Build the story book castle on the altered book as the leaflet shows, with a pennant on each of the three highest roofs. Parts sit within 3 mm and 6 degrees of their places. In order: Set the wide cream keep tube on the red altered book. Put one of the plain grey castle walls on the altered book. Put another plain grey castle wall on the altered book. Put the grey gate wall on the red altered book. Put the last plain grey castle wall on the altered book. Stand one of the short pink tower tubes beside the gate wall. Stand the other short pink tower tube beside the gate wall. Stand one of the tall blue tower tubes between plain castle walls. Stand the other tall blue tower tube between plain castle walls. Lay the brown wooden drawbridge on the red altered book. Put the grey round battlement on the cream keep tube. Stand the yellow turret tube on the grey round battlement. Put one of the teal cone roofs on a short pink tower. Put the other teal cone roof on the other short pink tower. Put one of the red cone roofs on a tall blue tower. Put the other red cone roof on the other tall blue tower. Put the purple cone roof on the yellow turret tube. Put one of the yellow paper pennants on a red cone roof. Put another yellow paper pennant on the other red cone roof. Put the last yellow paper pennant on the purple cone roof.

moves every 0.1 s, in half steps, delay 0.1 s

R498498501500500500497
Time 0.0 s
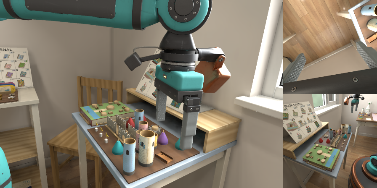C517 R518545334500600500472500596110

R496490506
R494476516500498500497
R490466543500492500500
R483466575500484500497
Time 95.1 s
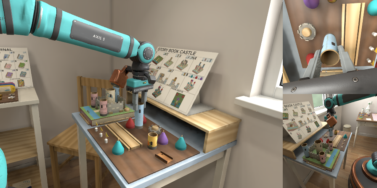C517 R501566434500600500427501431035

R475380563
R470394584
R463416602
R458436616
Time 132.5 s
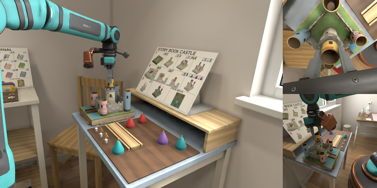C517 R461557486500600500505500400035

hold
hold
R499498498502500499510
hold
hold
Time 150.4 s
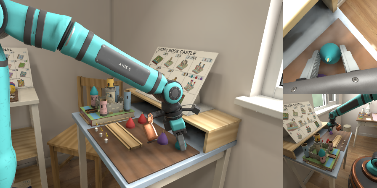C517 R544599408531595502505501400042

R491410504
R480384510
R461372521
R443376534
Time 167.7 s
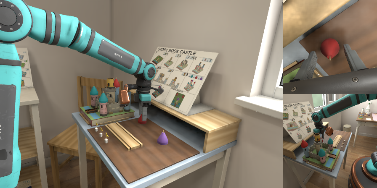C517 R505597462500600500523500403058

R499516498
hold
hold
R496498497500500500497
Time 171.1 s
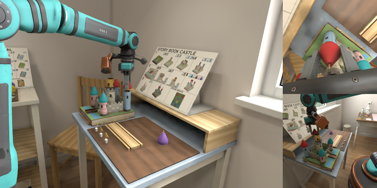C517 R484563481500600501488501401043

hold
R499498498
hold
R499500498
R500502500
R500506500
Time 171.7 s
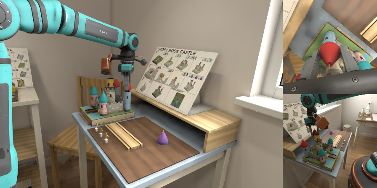C517 R484563481500600501488501401043

R500510500
R499512498
R499514498
R498514496
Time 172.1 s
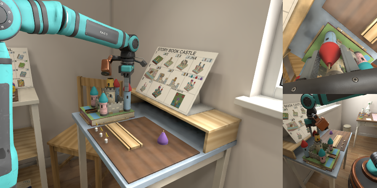C517 R484566482500600501488501401043

R498514496
R499514498
R499506498502500499500
hold
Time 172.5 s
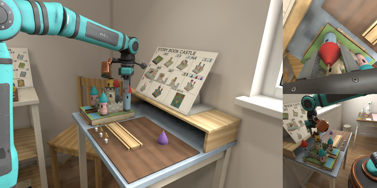C517 R484568482500600501488501401043

hold
hold
hold
R498498496500500500510
hold
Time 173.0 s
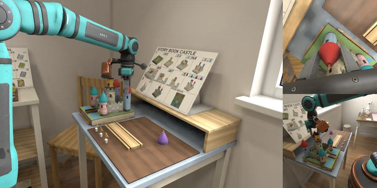C517 R484568482500600502488502401043

hold
hold
R499494498
R499476498
R499450498
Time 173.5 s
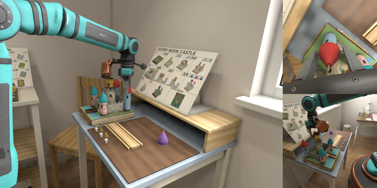C517 R484568481500600502488502401053

R502414490500504500500
R509390478500510500500
R531392449500520500500
R550412420500528500500
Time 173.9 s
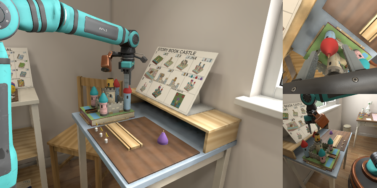C517 R485555480500600502485502401053

R568446393500534500500
R575470379500538500505
R577488374497538499500
R578498373497538499500
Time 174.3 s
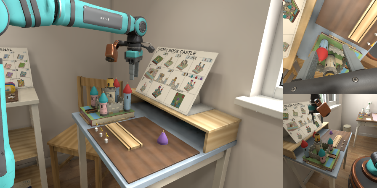C517 R496546463500600502467502406058

R578504373497538499500
R581512374497538499500
R579524375497538499500
R577540378497538499500
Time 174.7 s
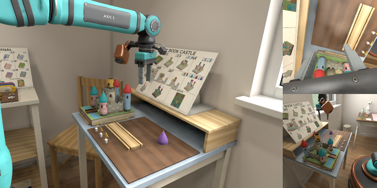C517 R509547443500600501447501415058

R569560386500538500500
R564580398500538500500
R554602414500538500500
R545618432497536499500
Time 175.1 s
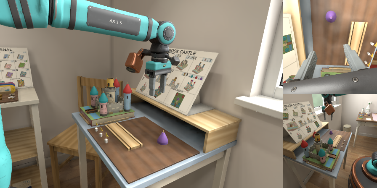C517 R521557425500600501430501428058

R530624452497534499500
R518620469497528499500
R507596483499520498500
R502568490
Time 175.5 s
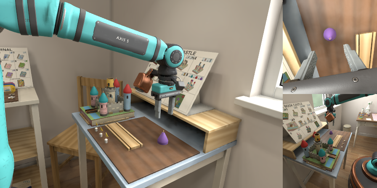C517 R526577417500600500418500443058

R500538496
R499516498
hold
hold
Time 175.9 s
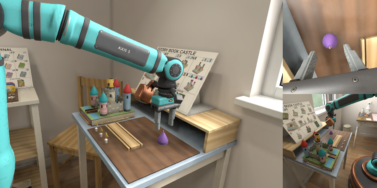C517 R526584416500600500416500445058

hold
R497512499
R497530499
R497552499
R500562500
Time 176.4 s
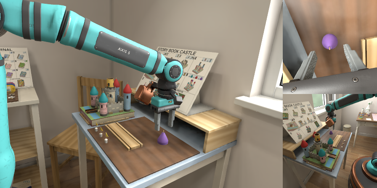C517 R526587416500600500416500445058

R499562498
R500554500
R497542499
R497532499
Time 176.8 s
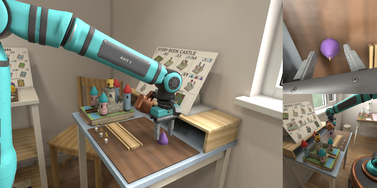C517 R526597416500600500416500445058

hold
hold
hold
R497498499500500500497
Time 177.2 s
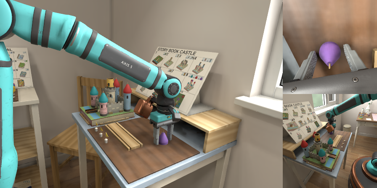C517 R526600416500600500416500445058

hold
R500498500500500500497
R500498500
R500498500500500500497
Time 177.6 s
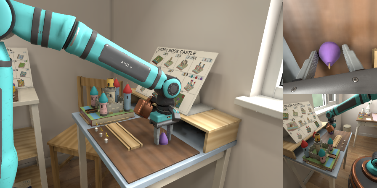C517 R526600417500600500416500445053

hold
R497498499500500500497
hold
R497498499500500500497
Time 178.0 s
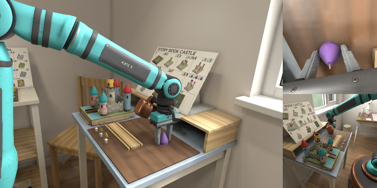C517 R526600417500600500416500445047

hold
R499498498500500500497
hold
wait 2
R499476498
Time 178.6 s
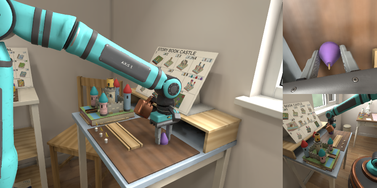C517 R526600417500600500417500445043

R497452499500500500497
R496412502
R494384505
R489364510
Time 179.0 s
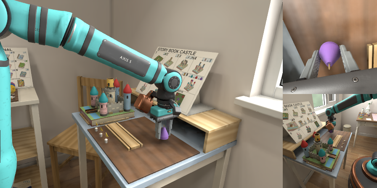C517 R526589417500600500417500445042

R485356514
R476356523
R467362534
R454368547
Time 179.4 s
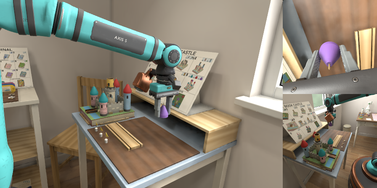C517 R523566420500600500417500445042

R444380558502502499500
R430396572
R419412581
R410434590
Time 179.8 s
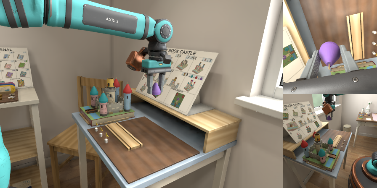C517 R512548431501600500416501446042

R406454599
R401474604
R400486604
R398494605
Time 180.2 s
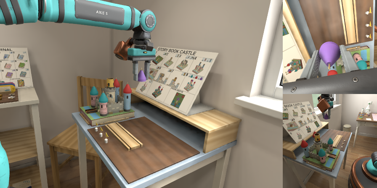C517 R497542448501600500416501446042

R398496605
R399498607
R399500607
R399500607
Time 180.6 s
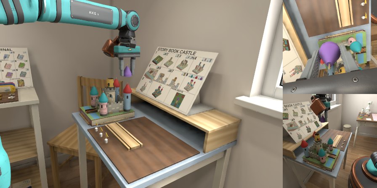C517 R481542465501600500416501446042

R400504604502498499500
R405514597
R417526585
R442536559
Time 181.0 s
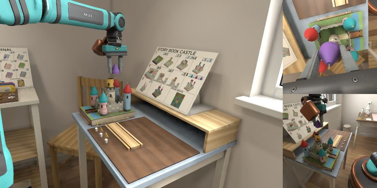C517 R465543482502600500416502445042

R467538534
R487530511
hold
hold
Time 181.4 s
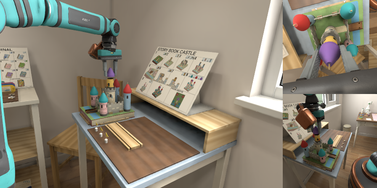C517 R461549486501600500416501445042

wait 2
R497500499
R497504499
R497508499
R499512498
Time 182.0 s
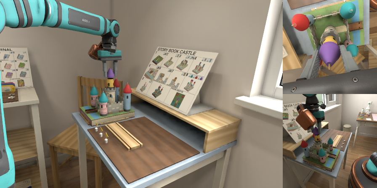C517 R461549486501600500417501445042

R499512498
R499514498
R499512498
R498512496
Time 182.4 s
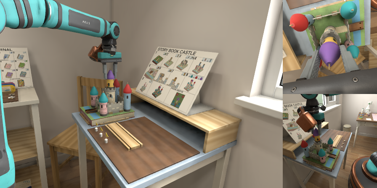C517 R461552487501600500417501445042

R498508496
hold
hold
R499500498
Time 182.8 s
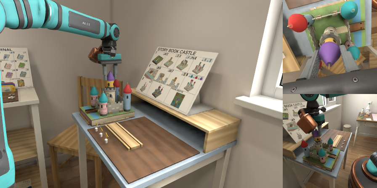C517 R461553486501600501417501445043

R499498498500500500510
hold
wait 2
R498494496
R498476496
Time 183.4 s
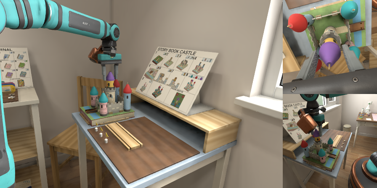C517 R461553487501600500417501445053

R498454496
R500420487
R501400470500502500497
R505408433
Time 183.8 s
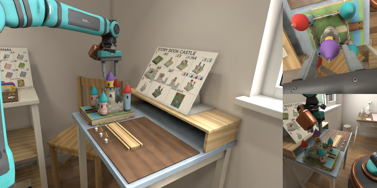C517 R461546486501600500417501445051

R508432398500502500497
R513464371
R514482360500500500497
R515496357
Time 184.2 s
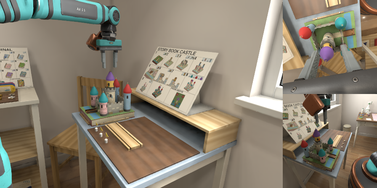C517 R463535470501600501416502446044

R513500358498500501497
R513508358
R513518358498500501497
R513536362
